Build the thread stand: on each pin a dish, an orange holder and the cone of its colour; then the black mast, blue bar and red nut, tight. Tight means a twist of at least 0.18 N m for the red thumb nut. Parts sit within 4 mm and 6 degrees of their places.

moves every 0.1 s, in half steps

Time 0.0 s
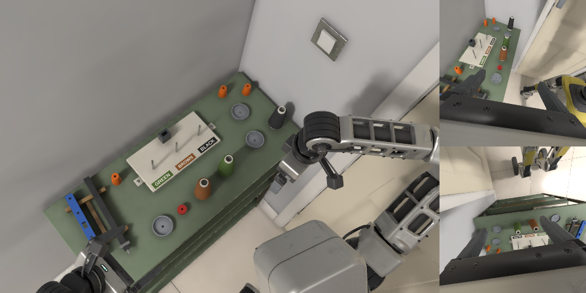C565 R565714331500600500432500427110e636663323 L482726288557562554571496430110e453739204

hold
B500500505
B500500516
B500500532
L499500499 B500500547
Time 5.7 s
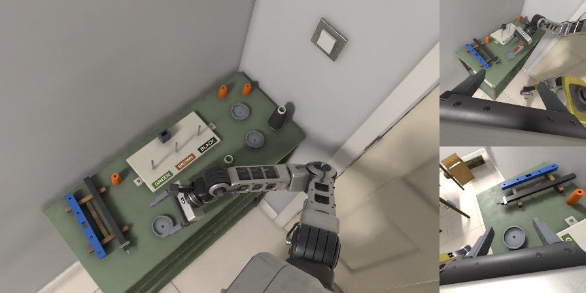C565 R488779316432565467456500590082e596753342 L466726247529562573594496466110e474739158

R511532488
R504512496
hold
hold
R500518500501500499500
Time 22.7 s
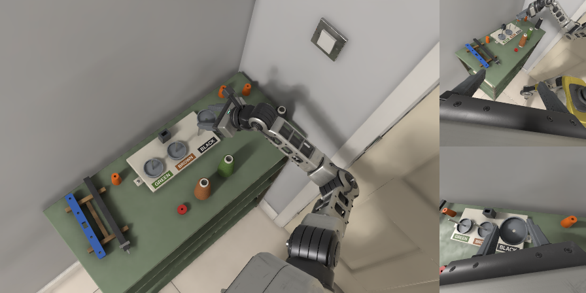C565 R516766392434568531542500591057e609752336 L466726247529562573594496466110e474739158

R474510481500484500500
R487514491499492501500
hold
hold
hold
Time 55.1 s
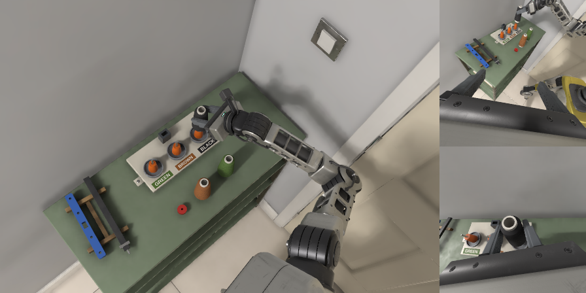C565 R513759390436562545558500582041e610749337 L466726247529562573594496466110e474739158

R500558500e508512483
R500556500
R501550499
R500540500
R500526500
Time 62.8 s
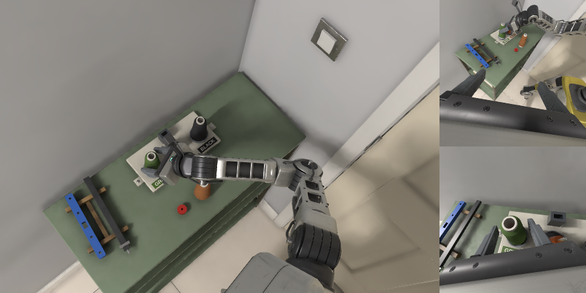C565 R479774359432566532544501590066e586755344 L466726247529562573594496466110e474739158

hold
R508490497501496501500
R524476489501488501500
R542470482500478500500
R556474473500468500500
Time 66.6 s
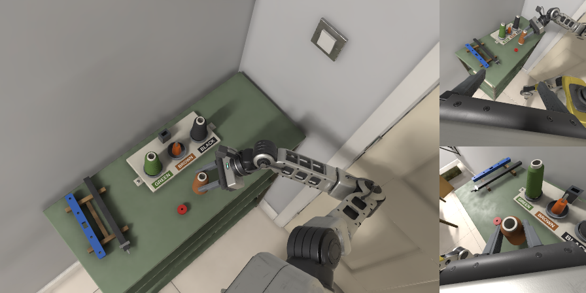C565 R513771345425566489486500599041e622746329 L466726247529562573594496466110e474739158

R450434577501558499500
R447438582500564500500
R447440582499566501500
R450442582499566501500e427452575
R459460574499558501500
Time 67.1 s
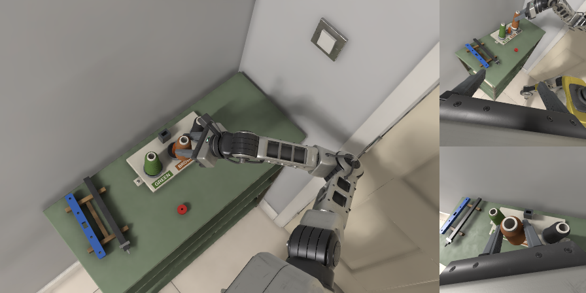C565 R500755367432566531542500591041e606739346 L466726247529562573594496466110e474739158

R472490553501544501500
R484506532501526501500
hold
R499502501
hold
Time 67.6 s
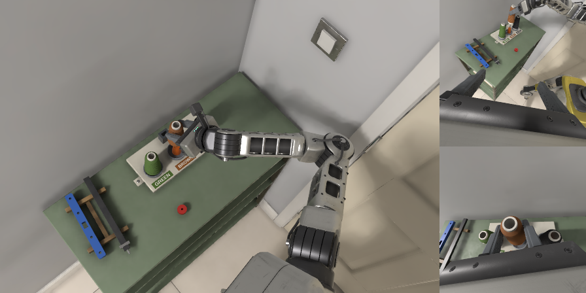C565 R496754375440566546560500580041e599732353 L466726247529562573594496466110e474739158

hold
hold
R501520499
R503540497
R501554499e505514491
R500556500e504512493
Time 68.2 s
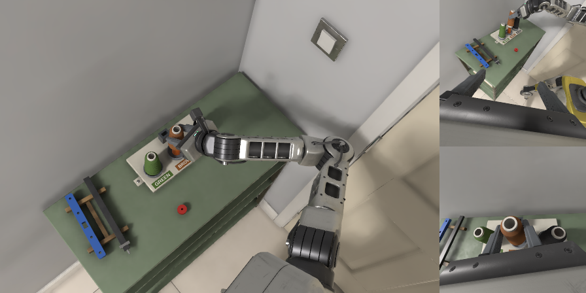C565 R496761375440566545560500580041e600734351 L466726247529562573594496466110e474739158

R500556500
R501550499
R500538500
R500526500
R500512500
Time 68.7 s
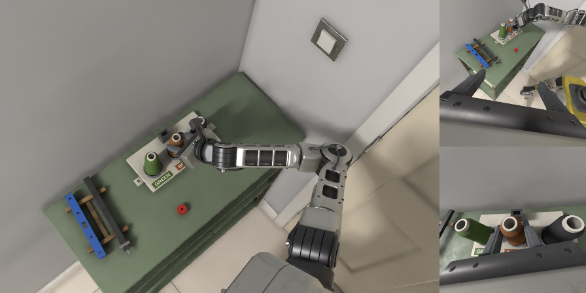C565 R496773375440566545560500580041e601739349 L466726247529562573594496466110e474739158

hold
hold
R500502500499502499525
hold
hold
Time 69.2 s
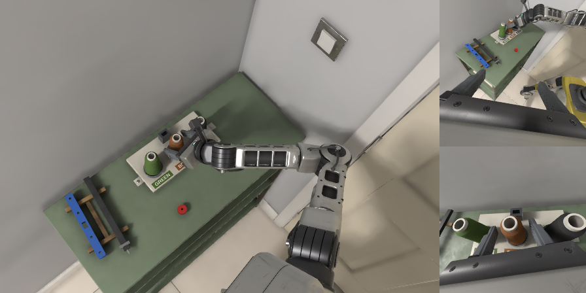C565 R496774375440566545561500580066e601739349 L466726247529562573594496466110e474739158

hold
R510494490
R525484474
R542474452
R553466435e549510469
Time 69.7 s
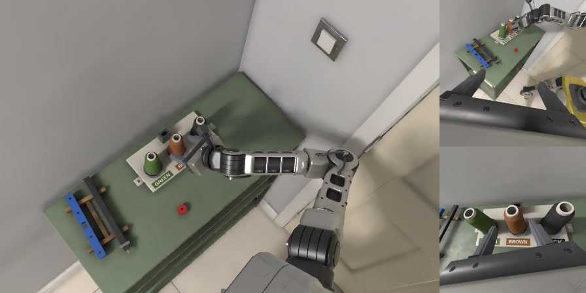C565 R502769367440566545561500580066e606740346 L466726247529562573594496466110e474739158

R538470421499502499500e524504484
R504480411497506494500
R475492422496510493500
R464502447496510496500
R462508467496508496500e423520518
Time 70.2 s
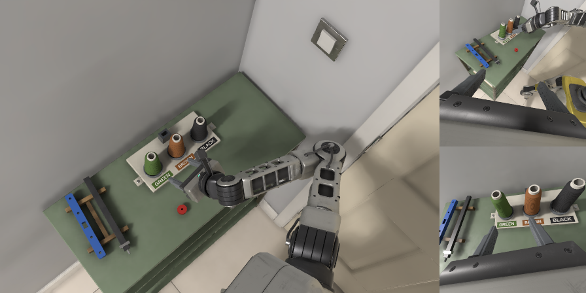C565 R500767349446569547566500575066e598739350 L466726247529562573594496466110e474739158

R459510470496508496500e422552495
R446512464496508496500e406572478
R426518456494510495500e383568473
R414522452493512493500e369546473
R409522451493512493500e371520477
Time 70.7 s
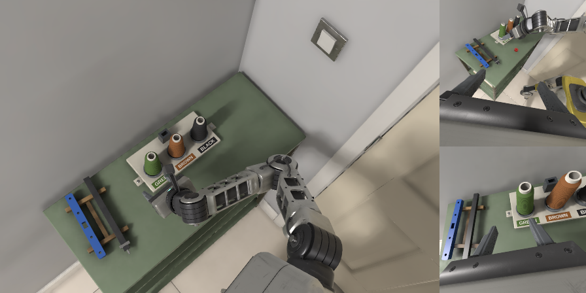C565 R482771338455575549573500568066e570754346 L466726247529562573594496466110e474739158

R409522451493512493500e379502474
R411522452491512495500e386494467
R411522452491512495500e393484465
R411524452491512495500e397472467
R419520457493512496500e411466469
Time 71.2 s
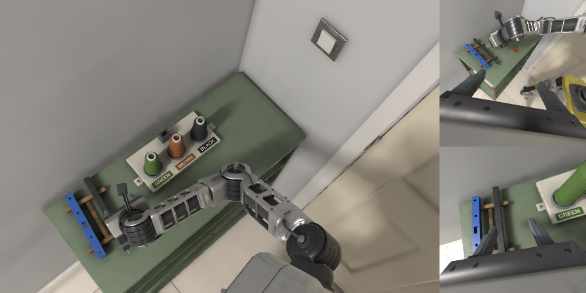C565 R458777325465580548581499559066e539751337 L466726247529562573594496466110e474739158

R438516467494510497500e433470472
R463510479496506499500e460480481
R484504491
R496502499
hold
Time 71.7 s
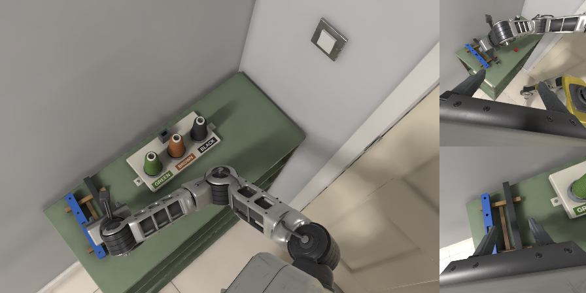C565 R451779321468582548583500556066e529747333 L466726247529562573594496466110e474739158

hold
hold
R500522500499498501474e506498505
R500544500e507496510
R500548503e503492508
R500538500e500492506
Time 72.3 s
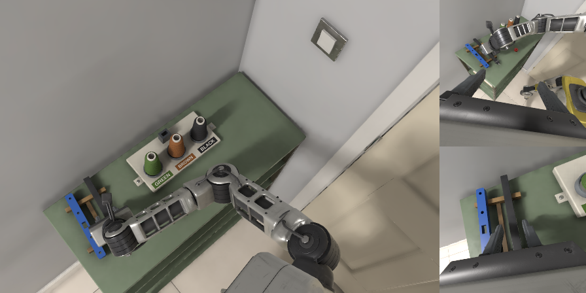C565 R451786321467582547583500556040e530746334 L466726247529562573594496466110e474739158

R500522500e499494504
hold
hold
hold
R500500500499500499460
hold
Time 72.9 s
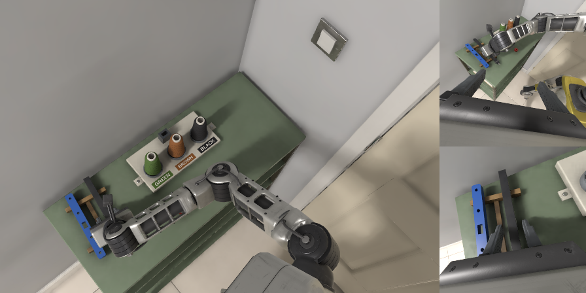C565 R451789322467582547583501556035e529745335 L466726247529562573594496466110e474739158

hold
hold
R503486503504494498500e499486510
R506460508507488496500e497458524
R512440522512474487500e501434540
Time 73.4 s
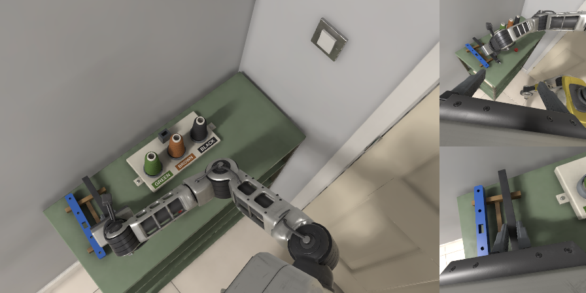C565 R452786322467582547580498560017e529741337 L466726247529562573594496466110e474739158

R520436535521458478500e511432546
R524444545527450474500
R526452546529446472500
R526460546529446472500
R527466547530448471500
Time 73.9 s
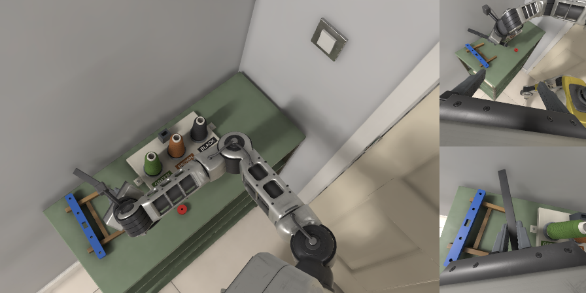C565 R458771333463578550542466584017e536727349 L466726247529562573594496466110e474739158

R524470547530448471500
R526470546530448471500
R526472546533448471500
R526472546534450469500
R526472546533450468500
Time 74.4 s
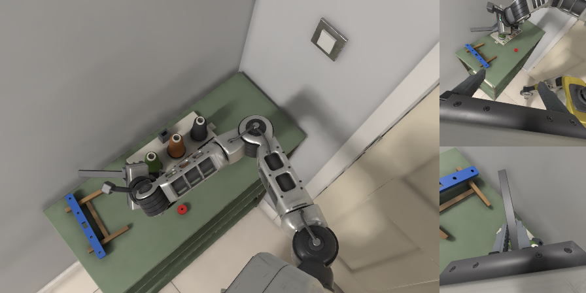C565 R465764346459574554487437576017e547718356 L466726247529562573594496466110e474739158

R526472546533450468500
R526474546534450469500
R526472546534452469500
R527472547536452468500
R526472546536452468500
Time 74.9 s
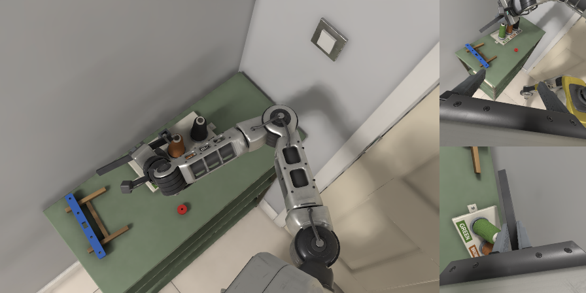C565 R472756359455569557439430537017e561712360 L466726247529562573594496466110e474739158

R524472547536452468500
R526472546537454466500
R526472546537454466500
R526472546538456465500
R526472546540456466500
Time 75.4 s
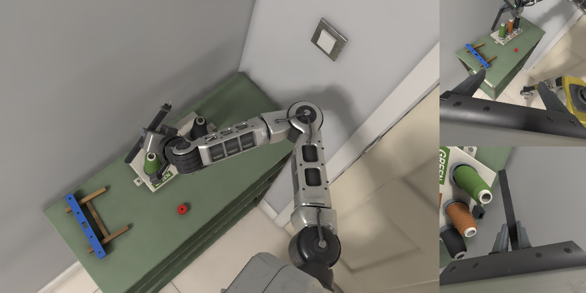C565 R479749371451564559415450484017e574709361 L466726247529562573594496466110e474739158

R526472546540456466500
R526474546540456466500
R526478546540458466500
R523490540536464471500
R518508531528474476500
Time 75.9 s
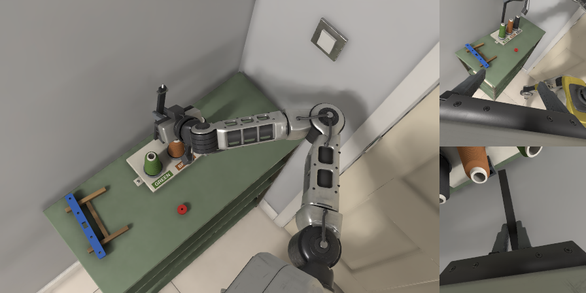C565 R485743383446558561421490439017e587709360 L466726247529562573594496466110e474739158

R512516517517484485500
R504510507
R501502501501498499500
hold
hold
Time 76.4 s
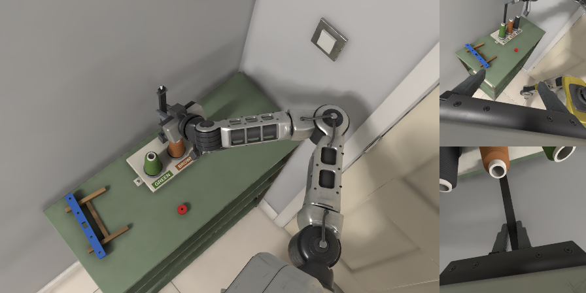C565 R487746385445558561426500433017e589709360 L466726247529562573594496466110e474739158

R499502499
R499506499
R501510499
R501510499
R501510499
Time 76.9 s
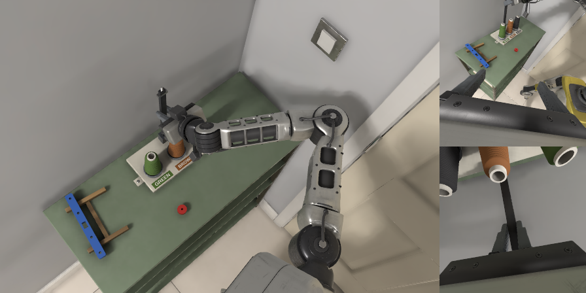C565 R487748385445558561426500433017e589709360 L466726247529562573594496466110e474739158

R500510500
R500512500
R500512500
R501512499
R500510500
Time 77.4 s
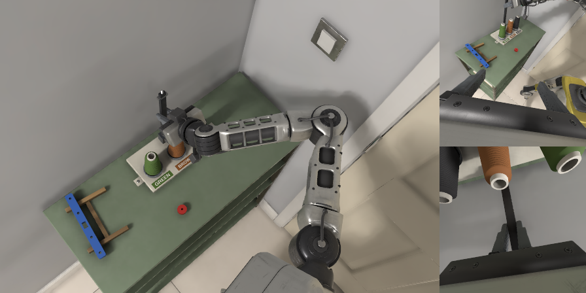C565 R487751385445557561426500433017e588709360 L466726247529562573594496466110e474739158

R500510500
R500510500
R500512500
R500512500
R501510499
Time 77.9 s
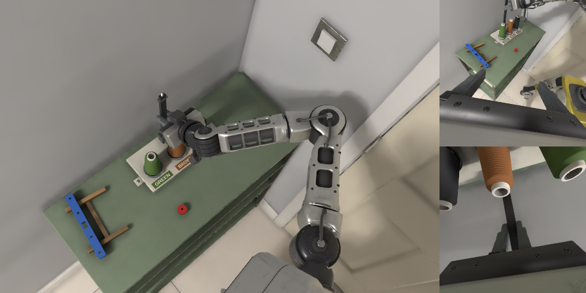C565 R487754385445557561426500433017e588710360 L466726247529562573594496466110e474739158

R501510499
R500510500
R500512500
R499510499
R499506499
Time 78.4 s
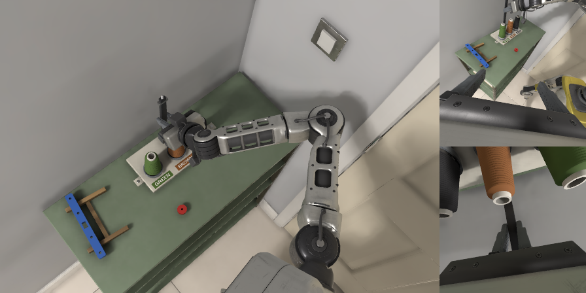C565 R487757385445557561426500433017e587710360 L466726247529562573594496466110e474739158

R500502500
hold
hold
R500500500500500500523
hold
hold
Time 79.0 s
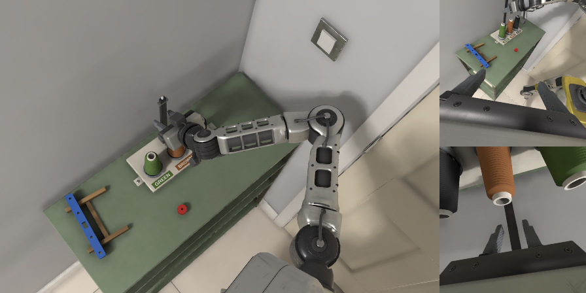C565 R487757385445557561426500433040e587710360 L466726247529562573594496466110e474739158

hold
R504490496
R514468485
R517450470496504504500
R514440453486516515500
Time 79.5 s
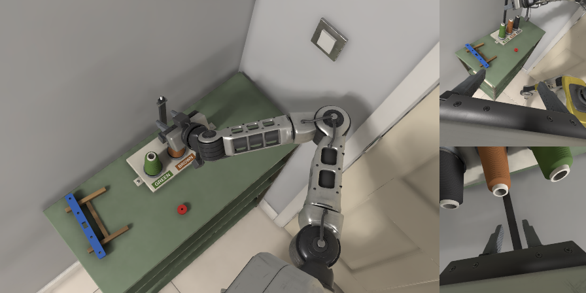C565 R489749380445558561424496435040e590709359 L466726247529562573594496466110e474739158

R500450442477526525500
R483474443470534532500
R471498446466538536500
R466512449466540536500e437498509
R462518453466540539500e431500506
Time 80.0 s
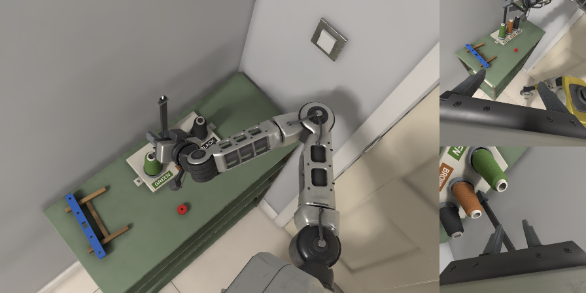C565 R483746366448558562415456470040e580709361 L466726247529562573594496466110e474738158

R460522455466540539500e432504502
R459526456466540539500e431512498
R459528456466540539500e429516494
R459528456466540539500e432518491
R459528456466540539500e435522488
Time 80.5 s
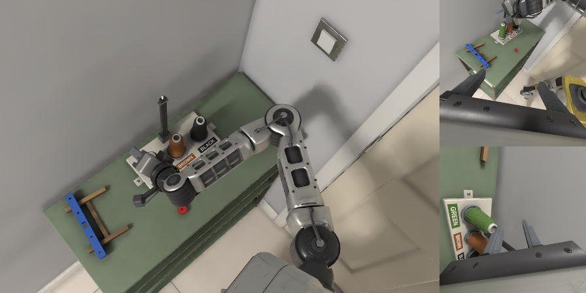C565 R472753354449559563435426518040e561712360 L466726247529562573594496466110e474739158

R459528456466540539500e436524484
R459528456467540541500
R458526458467540541500
R459528456467540541500
R459528456467540541500
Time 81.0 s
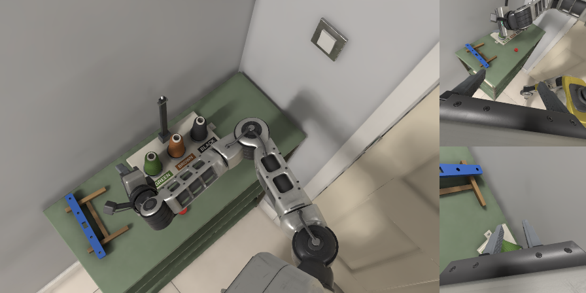C565 R461761342451560563480421558040e544720355 L466726247529562573594496466110e474739158

R460526457467542541500
R460526457469542539500e445520465
R459528456469540539500e442498465
R459528456469540539500e444490464
R459526456469542542500e446492461
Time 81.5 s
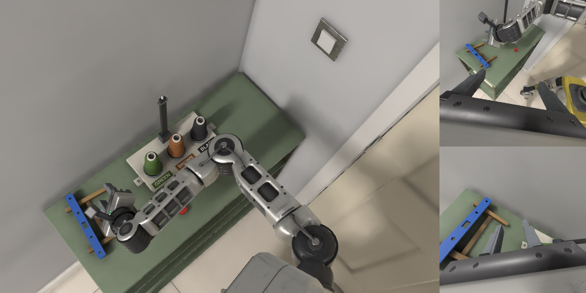C565 R450768330453561564532444576040e529724345 L466726247529562573594496466110e474739158

R459526456469542542500e446486458
R459528456470540541500e448488454
R459526456470540541500e452490452
R459526456469542539500e457500449
R463524463471538536500e463504452
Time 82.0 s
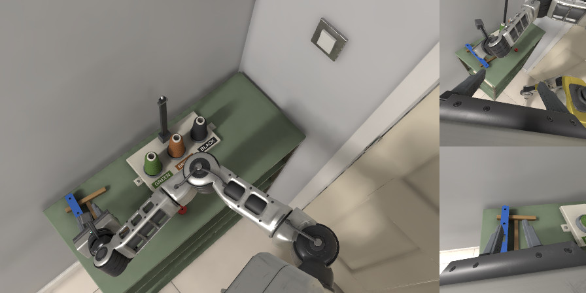C565 R439775319455562565574485565040e515722332 L466726247529562573594496466110e474739158

R472520468478530529500e476510461
R481512479487518520500e484506474
R493506490493508510500e493498490
Re499500499
hold
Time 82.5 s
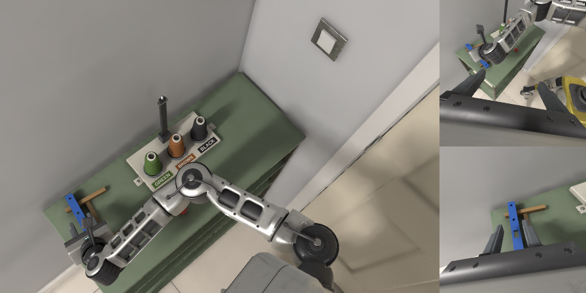C565 R436778315455562565582500557040e511723326 L466726247529562573594496466110e474739158

hold
R500522503500500500504
R500544503
R500550500e494514486
R500540500e491500486
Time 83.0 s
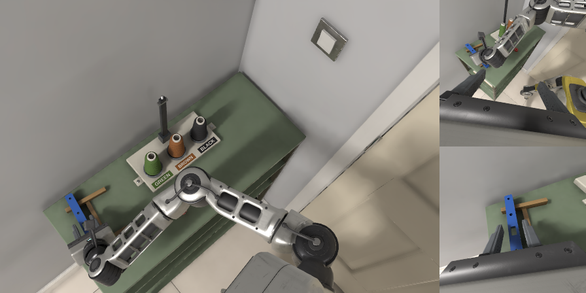C565 R436786315455562565583500556040e511726324 L466726247529562573594496466110e474739158

R500520500
R500506500
hold
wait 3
R500500500501500499460
R500500500501500499460
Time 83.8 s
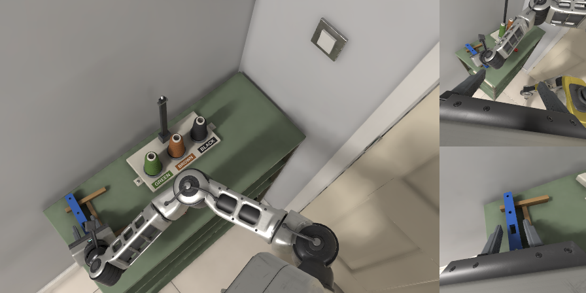C565 R436788315456562565583500556036e510726323 L466726247529562573594496466110e474739158

R500500500500500500464
hold
R504488507500496500500
R513468515500490500500
R524448530500478500500
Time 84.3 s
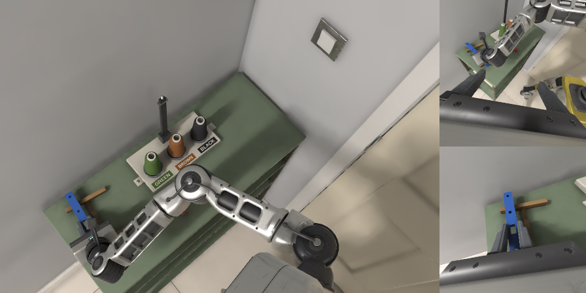C565 R437785317453562563580500559021e512724327 L465726247529562573594496466110e474739158

R535436547500466500500
R547434558500460500500
R553436561500456500500
R553438561500454500500e622448587
R553440561500454500500
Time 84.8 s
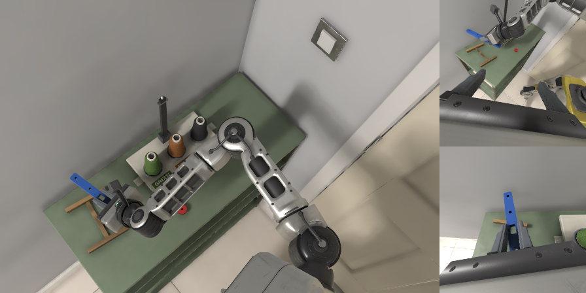C565 R449767331433562542553500585021e538710353 L466726247529562573594496466110e474739158

R556442560499454499500
R557442562499456499500
R553446558500458500500
R547450549501460501500e608488508 Le501500501
R542454545503464500500
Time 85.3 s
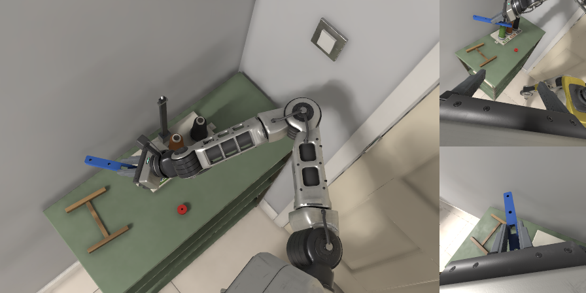C565 R464753346422562512515500599021e574704361 L466726247529562573594496466110e474739158

R541456544501466499500
R542460542500466500500
R542458545500466500500
R548454548501462499500
R553448549500458500500
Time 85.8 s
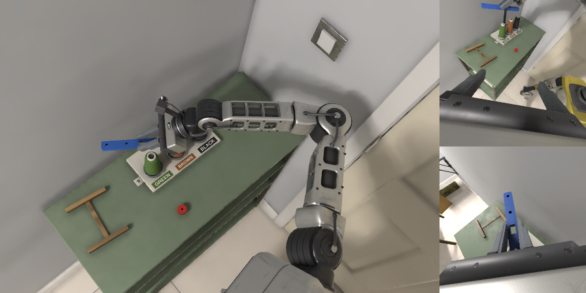C565 R476741359423562488484500599021e590707359 L466726247529562573594496466110e474739158

R555444552500456500500
R558442555500454500500
R560442556500452500500
R561444557500452500500
R554452548500460500500
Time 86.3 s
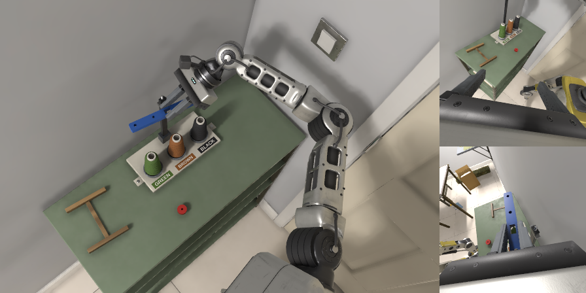C565 R492725375434561457445500584021e588705360 L466726247529562573594496466110e474739158

R539462534501470499500
R520478519501482499500
hold
R500502500
hold
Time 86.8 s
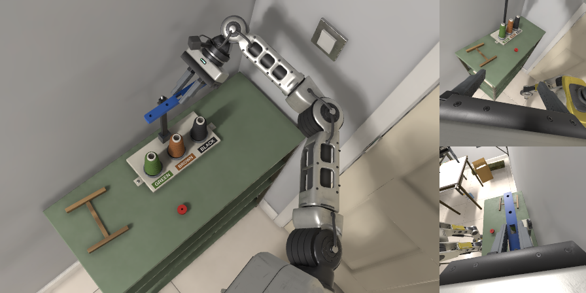C565 R497720380441562448434500575021e582702361 L466726247529562573594496466110e474739158

hold
hold
R482502505
R464502510
R458504510e456478500
R465504511
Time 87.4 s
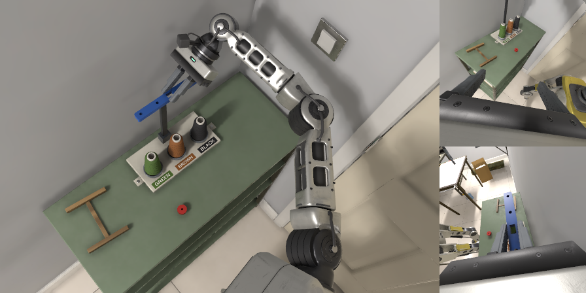C565 R490720381441562448434500575021e575699361 L465726247529562573594496466110e474739158

R473500508
R480502506
R485502505
R492504503500498500500
R496514502
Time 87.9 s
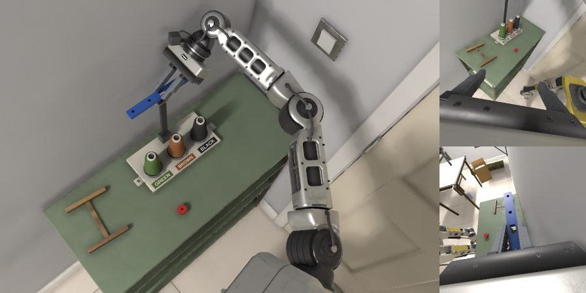C565 R486721383442562447433500574021e569697360 L466726247529562573594496466110e474739158

R500522500
R500524500
R501522501
R500518500
R503516500
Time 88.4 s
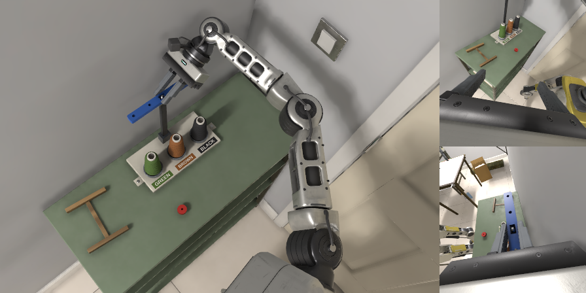C565 R486727383442562447433500574021e569699361 L466726247529562573594496466110e474739158

R503516500
R504514501
R503508500
hold
hold
hold
